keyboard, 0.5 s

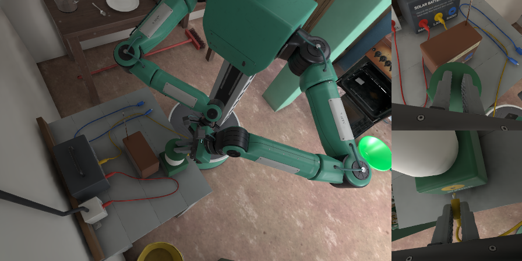R 139 873 337, -28 83 -49, -44 34 83, 12. L 73 721 292, -72 68 14, 20 1 98, 16. Base. Camera 923, 16 88 44, 98 -18 0

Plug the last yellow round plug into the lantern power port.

R> a9 s4 x12
